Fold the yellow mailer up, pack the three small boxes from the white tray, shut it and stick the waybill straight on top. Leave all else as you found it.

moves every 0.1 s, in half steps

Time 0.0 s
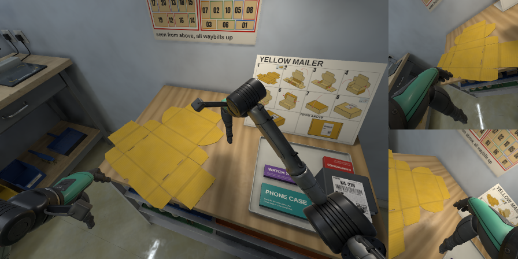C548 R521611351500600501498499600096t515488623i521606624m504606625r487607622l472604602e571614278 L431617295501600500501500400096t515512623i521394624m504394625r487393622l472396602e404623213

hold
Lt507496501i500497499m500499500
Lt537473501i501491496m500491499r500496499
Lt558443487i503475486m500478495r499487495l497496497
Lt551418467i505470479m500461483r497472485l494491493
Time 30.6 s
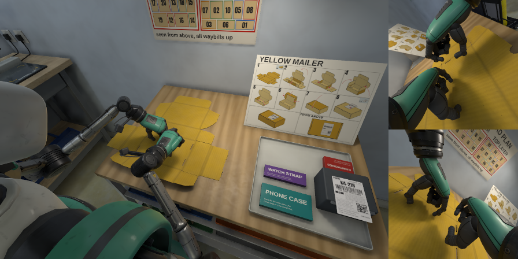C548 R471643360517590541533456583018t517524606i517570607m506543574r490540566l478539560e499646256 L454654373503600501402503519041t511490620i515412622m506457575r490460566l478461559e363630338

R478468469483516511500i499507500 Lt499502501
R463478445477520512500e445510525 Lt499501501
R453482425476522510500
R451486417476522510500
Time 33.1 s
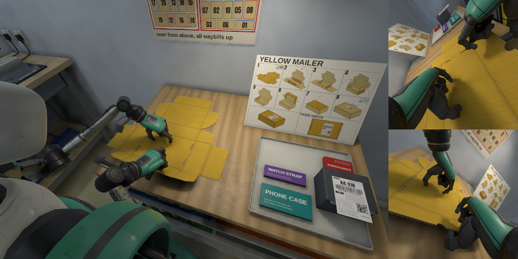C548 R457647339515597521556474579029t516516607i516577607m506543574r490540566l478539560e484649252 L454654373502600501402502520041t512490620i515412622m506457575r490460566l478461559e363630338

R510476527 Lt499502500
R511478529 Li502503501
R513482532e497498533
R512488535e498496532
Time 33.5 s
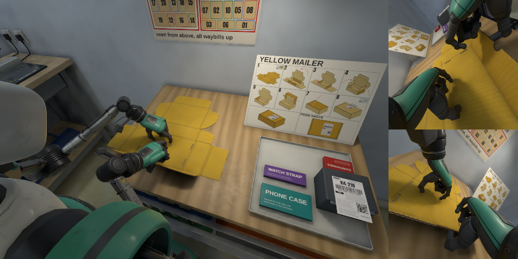C548 R459643343515597521556474579030t516515607i516577607m506543574r490540566l478539560e482649257 L454654373503600501402503520042t511491620i515412622m506457575r490460566l478461559e363630338

R516492537498496501500t500502500i500498500e504496526 Lt499501500
R523496540497484502500t501509499i501491498m500500498r500500498l501500498 Lt499500501
R528502541502478499500t501516497i502485495m500500497r500500497
R532506539516478492500t502524493i504480491m500500497r500500497l501501497 L496538498t500500501
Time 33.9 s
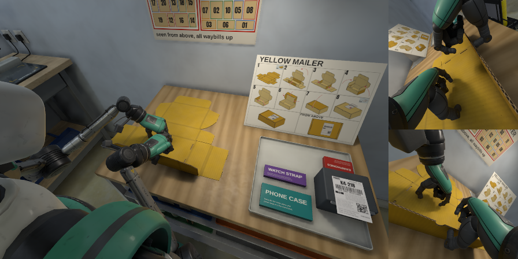C548 R462641351513597522548474584022t517519607i517569605m506543573r490540564l479539558e485648261 L454654373503600501402503520041t511490620i515411622m506457575r490460566l478461559e363630338

R530510538526482489500t501518495i502489496m500500497r500500497l501501497
R528514534526482489500t501514495m500500497r500500497
R525520529516484492500t499489503i497512507m500500502r500500502l500499503
R523528526508490497500t499486504m500499503r500500505l500499504
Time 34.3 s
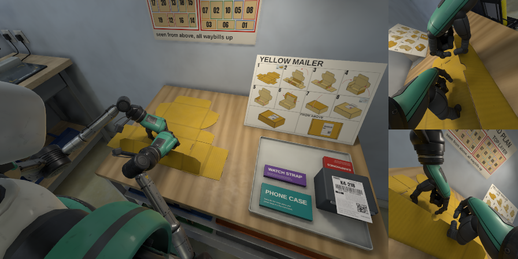C548 R468643358516590539535457584001t518536602i519560603m506543570r490540562l479540556e496647255 L454654373503600501402502520041t511490620i515412622m506457575r490460566l478461559e363630338

R518528522t499483506m500500504r500501504 Lt500501500
R513528513t498485505r500500502
R511524507t498485505
Rt497485505
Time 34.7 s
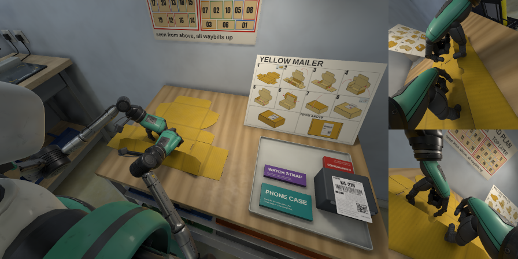C548 R470644361515590541534456583013t520528604i517570607m506543574r490540566l479539560e498646255 L454654373503600501402503520041t511490619i515411622m506457575r490460566l478461559e363630338

R507526503t496485504
Rt494485503 Lt500501501
Rt494484503
Lt500500501
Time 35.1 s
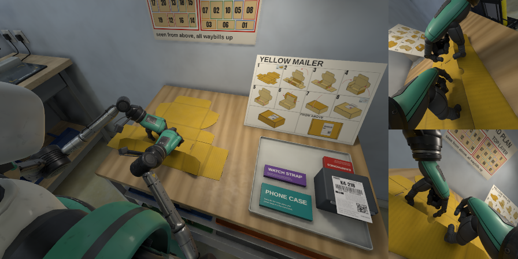C548 R470644361515590541534456583014t519527606i517570607m506543574r490540566l479539560e498646255 L454654373503600501402503520041t511490620i515411622m506457575r490460566l478461559e363630338

R507528500t495484502
Rt495485501 Lt500501501
Rt495487500 Li503504502
R507530500t495488500
R507530500498498497500t495489499 Lt500502500i503505501
hold
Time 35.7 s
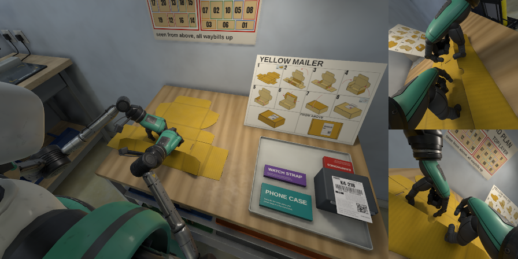C548 R470644361515590541533456583013t519528604i517570607m506543574r490540566l479539560e498646255 L454654373503600501402503520041t511490620i515411623m506457575r490460566l478461559e363630338

R508526502
Rt496488501
Lt500501501
hold
Rt497488501
Lt500501501
Rt498488501
hold
Li504505501
Rt498488501
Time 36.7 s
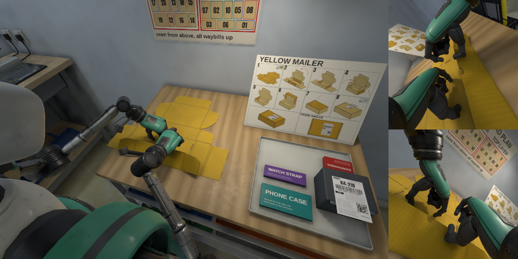C548 R470644361515590542533456583014t520527604i517570607m506543574r490540566l479539560e498646255 L454654373503600501402502519041t511490620i515411622m506457575r490460566l478461559e363630338

hold
Rt498488501
Rt498488501
Lt499502500i503505501
Rt499488501
hold
R506524499t496487503i500501500 Lt500501501
R502506487497504499500t495493502i500498499m500500499r500500499l500500499
R498488471497508499500t496495502i501497499m500500498r500500498l500500498
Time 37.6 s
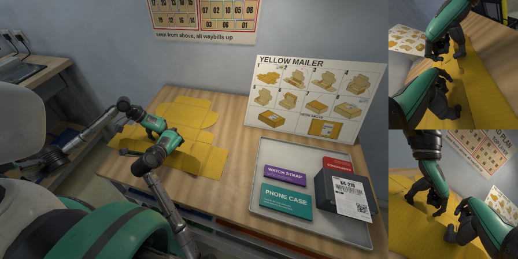C548 R470643360516590541534456583014t521528605i517570607m506543574r490540566l479539559e498646255 L454654373503600501402502519041t512490620i515412622m506457575r490460566l478461559e363630338

R496472455497514499500i500498499l500500499e485506495
R494464449499520498500t497492502i500503501m500500501r499500500e477506500
R496466453496520500500t497490502i499509501r500500502l500500501e472506504
R501468460492514503500t498496501i499505501 L493536497
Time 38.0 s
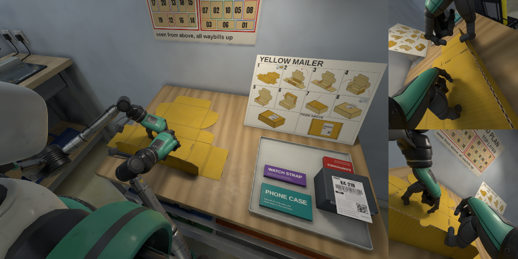C548 R470635350520590538544457579021t517521606i517571607m506543573r490540565l479539559e493648254 L454654373502600501402502519041t512490620i515412622m506457575r490460566l478461559e363630338

R506474482488494503500t499495500i499506500l500500501 L493524497i502504502
R514478508488474503500 L493506497
R526480526488464503500t500498500 L496490498
R537482529489462505500 L497474499499500503500t503504502i503504502
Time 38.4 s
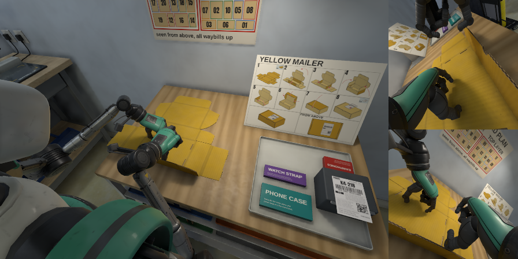C548 R472630350514594533534465587028t516517607i516577607m506543574r490540566l479539559e495647257 L454654373501600500402501520041t511491621i517414624m506457575r490460566l478461559e363630339

R545484519489460505500 L503472508501486502500t504505502i500500501
R550490509490462504500 L504482518501470502500t503504502i498496500
R551498513492468503500 L508490535498462501500
R551504525493474500500 L509492553500462500500i498497499
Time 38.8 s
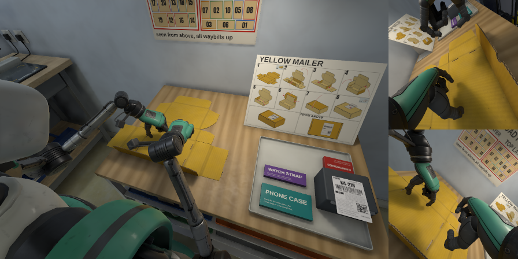C548 R482628353504596528510472595028t516517607i516577607m506543574r490540566l479539559e504644258 L455649377500600500400500502046t515496623i516412625m506457575r490460566l478461559e364629340

R556506545493478497500 L512494568500462500500
R561510561493478497500 L514494576500462500500
R566514572494478499500 L516494582500462500500
R567516578494478499500 L518496585502462499500
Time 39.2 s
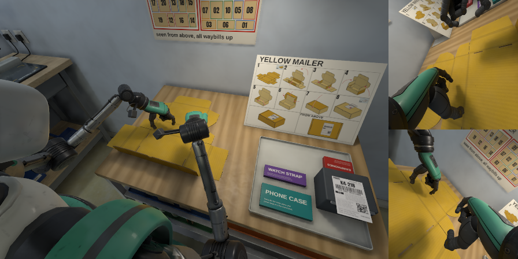C548 R494630365501597523493477597028t516517607i516577607m506543574r490540566l479539559e512639264 L458647392500600499403500475047t515496623i515411624m506457575r490460566l478461559e370626343

R565518582496478498500 L517496584502462499500
R560520585495478496500 L516496579502462499500
R555522584495478496500 L514498571502462499500
R548522581495480496500 L512498561503462501500
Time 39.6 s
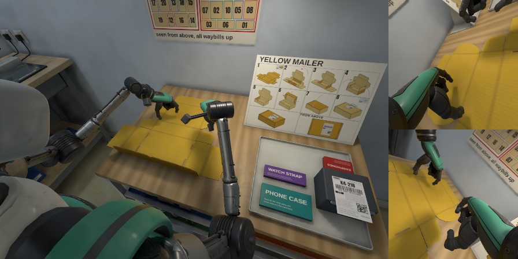C548 R507634382500598519477482596028t516517607i516577607m506543574r490540566l479539559e517632277 L461647409500600499414500450047t515496623i515411624m506457575r490460566l478461559e378621347

R541526581496486498500 L509498544503462501500
R535528582499492498500 L506502529502464499500
R530534583500496500500 L502524515502476499500
R526538580500496500500 L502544503
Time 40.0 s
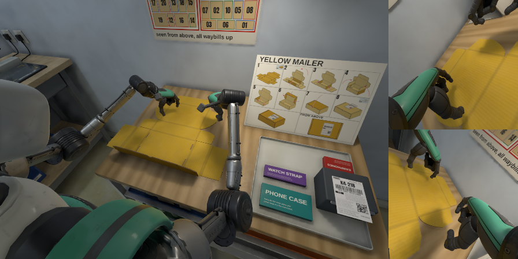C548 R516639399499599517470484594028t516517607i516577607m506543574r490540566l479539559e516623291 L463648416501600500428500431047t515496623i515411624m506457575r490460566l478461559e382620347

R521542564499496498500 L500546500
R514542545501496497500 L500532500
R505544523501498497500 L499520498
R500544507 L498518497t499500500
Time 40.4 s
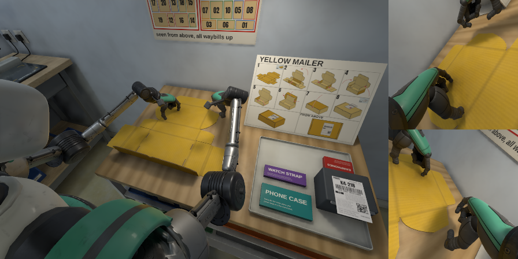C548 R519647409499599516467484593028t516517607i516577607m506543574r490540566l479539559e513617299 L463654416501600500428501430047t514496623i515411624m506457575r490460566l478461559e383621346

R498548501
R498546501
R498532501
L497518499
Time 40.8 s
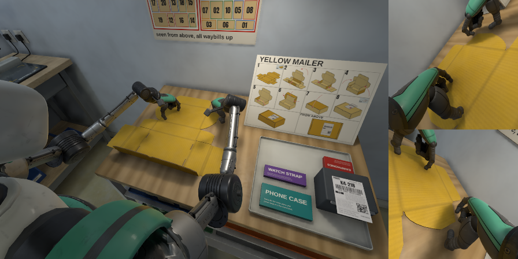C548 R519655409499599516467484593028t516517607i516577607m506543574r490540566l479539559e511619299 L463654416500600500428500431047t514496623i515411624m506457575r490460566l478461559e383621346

hold
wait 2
Lt500501501i500499501
R500500500
hold
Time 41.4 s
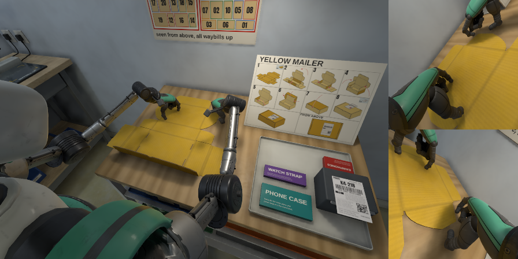C548 R519655409499599516467484593028t516517607i516577607m506543574r490540566l479539559e511619298 L463654416501600500428501430047t514496624i515412625m506457575r490460566l478461559e383621346

Lt502501500
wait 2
L497522499i501498499
L497528499498500501500t501501500
L497532499t500501500i501497499
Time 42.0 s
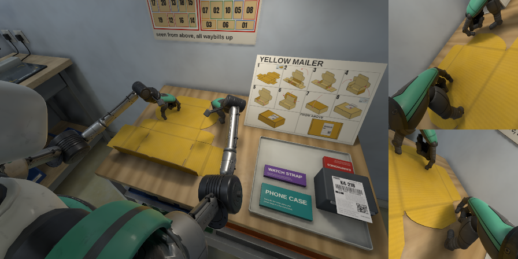C548 R519655408499599516467484593028t516517607i516577607m506543574r490540566l479539559e511619298 L463654416500600500428500431047t514496623i515411624m506457575r490460566l478461559e383621346

L497534499t499500500i500498500
Lt498500500
hold
R500504504
hold
Lt499500500
R500504504 L497536499
R500508504
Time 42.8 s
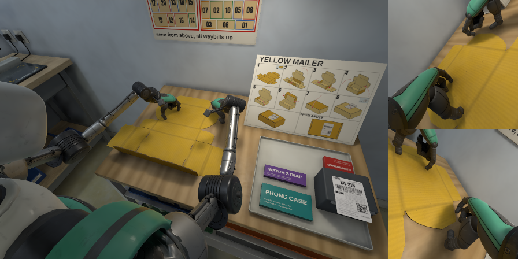C548 R519655408499599516467484593028t516517607i516577607m506543574r490540566l479539559e511619298 L463654416500600500428500430048t513496623i515411624m506457575r490460566l478461559e383621346

R500512504
R502514503
R502514503
R500514504
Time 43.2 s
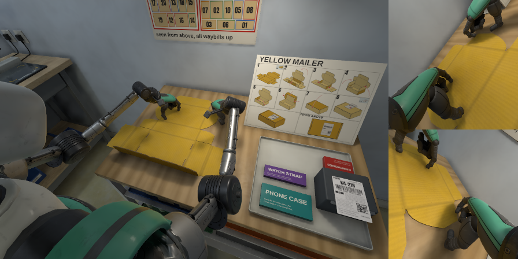C548 R519657408499599516467484593028t516517607i516577607m506543574r490540566l479539559e511620298 L463654416500600500428500430048t513496623i515411624m506457575r490460566l478461559e383621346

R500504504 Lt500499501
L496538500
hold
hold
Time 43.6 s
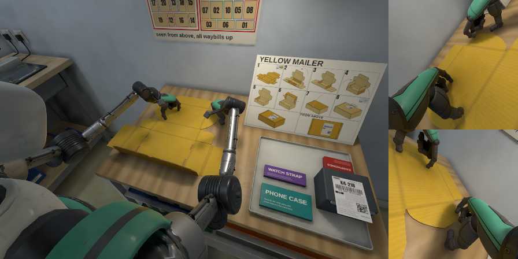C548 R519657408499599516467484593028t516517607i516577607m506543574r490540566l479539559e511620298 L463654416500600500428500430047t513496623i515411624m506457575r490460566l478461559e383621346

Rt500499500 Lt500498501
hold
Li501497501
R499506506
R495506508
R493506507
R493506507 Li501497500
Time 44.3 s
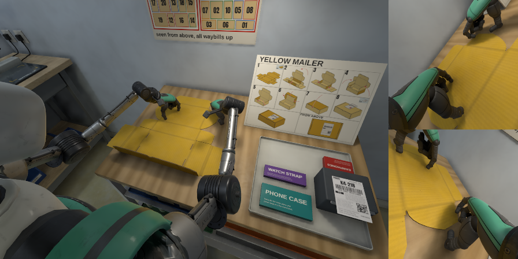C548 R518657409500599516467484593029t515516607i516577607m506543574r490540566l479539559e511620299 L463654416501600500428500430047t514496624i515411625m506457575r490460566l478461559e383621346

R491506508
R492506510t501499500 Li501496499
R492506510
R491506508t502500500
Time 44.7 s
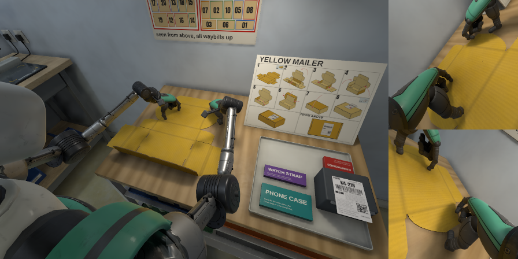C548 R516657409500599516467485593030t515515607i516577607m506543574r490540566l479539559e510620299 L463654416500600500428500430048t513496624i516409624m506457575r490460566l478461559e384621346

R489508509 Lt500498500
R500504504t503501500 Li500499500
R502506503
Rt504502499
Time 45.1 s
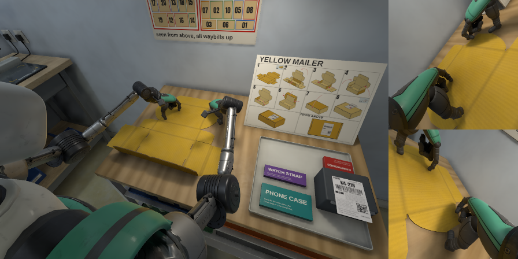C548 R516657409500599516467485593029t515516607i516577607m506543574r490540566l479539559e510620299 L463654416500600500428500431049t513496623i515409624m506457575r490460566l478461559e384621346

Li500501500
R497506507
hold
Li500502501
R494508509
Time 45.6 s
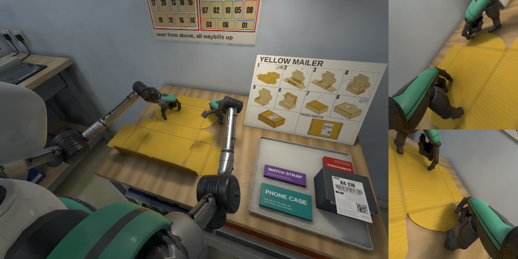C548 R517657409500599516467485593029t515516607i516577607m506543574r490540566l479539559e510620299 L463654416500600500428500431049t513496623i515409624m506457575r490460566l478461559e384621346

R489508509t503501499
R489506509502500503500 Li500502501
R489504509507500503500 Li500503501
R491498508513500506500t505501499 L496540500t501497501
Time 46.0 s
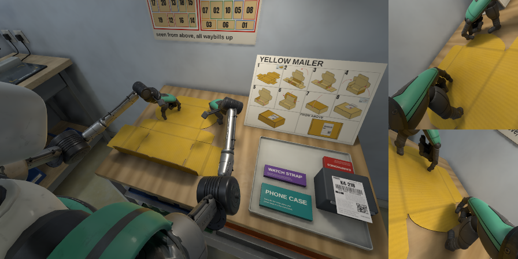C548 R516657409499598519466481592029t514516607i516577607m506543574r490540566l479539559e510620298 L464654416500600500428500431049t512497623i514410624m506457575r490460566l478461559e383621346

R492494505519500507500 Li501503500
R492486505522500510500t506501499
R490482506522500510500
R488478507520502509500t507501499 Lt501495501
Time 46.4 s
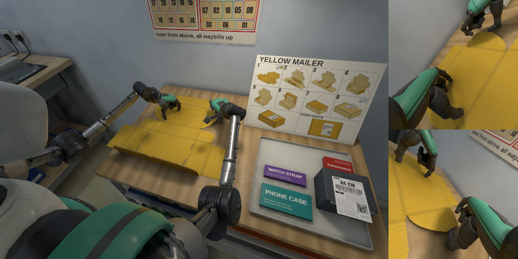C548 R516653409493594534467466588029t514516607i516577607m506543574r490540566l479539559e510625293 L464654416500600500428500430049t512497623i514411624m506457575r490460566l478461559e384621346

R485476507517502508500
R480474510 Lt502494501i502502500
R477476512501500502500
R468476517490500499500t507501499
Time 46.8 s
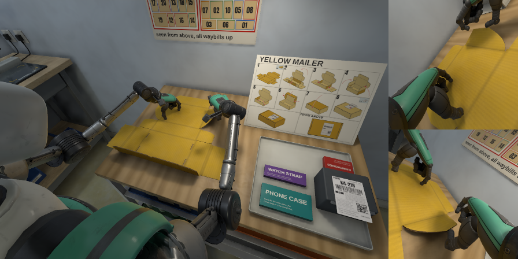C548 R514646410492592539468461586028t515517607i516577607m506543574r490540566l479539559e510627292 L464654416500600500428500430049t512497624i515410624m506457575r490460566l478461559e384621346

R463482520482500494500t507501499 Lt502494501
R458488524477500493500 Lt502494501
R454498524477500493500t505501500i500499500
R460506523480496498500t500501500i500498500e497464533 Lt502494501
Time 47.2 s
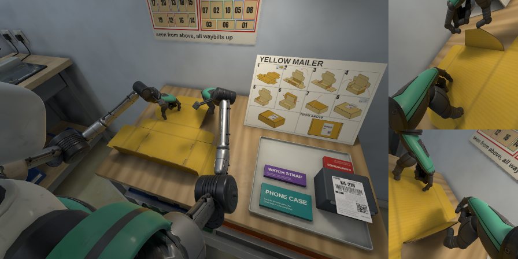C548 R506642413496597525466475591025t518520606i516577607m506543574r490540566l479539559e509620299 L463654416500600500428499430048t512496624i515410624m506457575r490460566l478461559e384621346

R472516520485490507500t499503500i501496499m500500498r500501498l500500499e505464527 Lt502494500i501504501
R483522518490486514500t498498501i500499500m500500501r499500500l501500500e501466525
R483524518492482514500t498499501i500499500m500500501
R477524519495486510500t498499501i500499500m500500501 Li501505501
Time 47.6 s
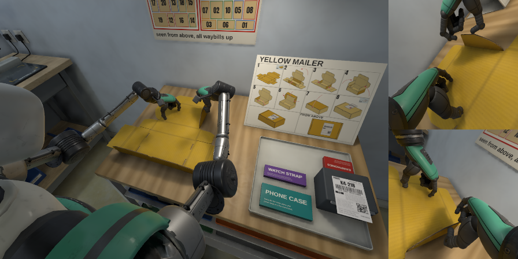C548 R501644415486598516458479588024t517519606i516575607m506543574r490540566l479539559e509612306 L463654416500600500428500430048t513495623i515409624m506457575r490460566l478461559e384621346

R467524518t499505500i501493499m500500498r500500498l500501499
R459514518t501513497i502487496m500500497r500500497l500500497 Li500505501
R458520516t502515496i502487495m500500497 L494540499t501493500
R463528516t501508498i501495498m500500497r500500497l501500497
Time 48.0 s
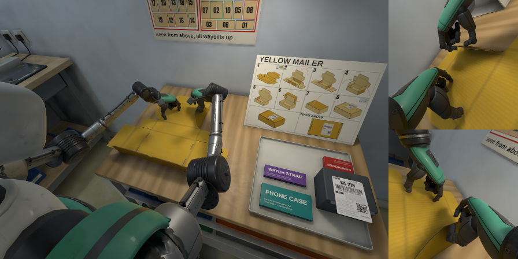C548 R493647418484597516457478588006t517531603i519562603m506543571r490540563l479539557e505612308 L463654416500600500428500431048t512496623i515410625m506457575r490460566l478461559e383621346

R471536514t501495501i499507504m500500499r500500499l501500500 Lt502492501
R479536511t500491502i498508505m500500502r500500502l500500503 Li501505500
R486534508t500490503m500500504r500501503l500500503
R492528510t500493503r500500502l500500502 Lt502491501
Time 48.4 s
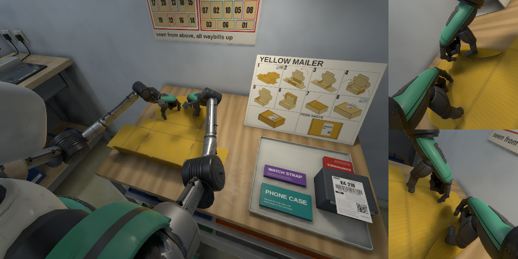C548 R489653419484597516457478588017t517524605i517569608m506543573r490540565l479539559e501613309 L463654416500600500428500431048t513496623i515411624m506457575r490460566l478461559e383621346

R495524508r500500502l500500501 Li500505500
R499516506t500497502r500500501
hold
R500508504 Lt502490500
Rt500499502
Rt500498502i500502500
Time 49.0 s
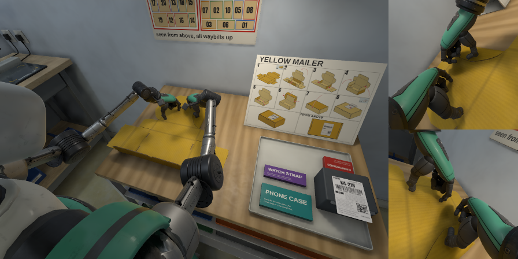C548 R488654420484597516457478588019t517522607i517569608m506543574r490540566l478539559e500612310 L463654416500600500428500431048t512496623i515410624m506457575r490460566l478461559e384621346

R509496504t500498501
R518480503
R529464501t500495500i500504500 Li500506500
R537462496t500497500i500502500 Lt502490500
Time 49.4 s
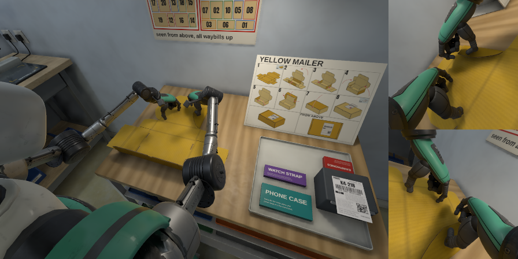C548 R491649419485597516457478588023t517520608i517572608m506543574r490540566l478539559e502612309 L463654416500600500428500431048t512496623i515410624m506457575r490460566l478461559e383621346

R547470492t498494500i499505500 L496528500
R555482489t499497500i499502500 L496514500i501506500
R543474485492504495500t499494502i499507503 L496496500i501507501
R521456477485512488500t500492509i499511511 L497478499t502493500i500506499
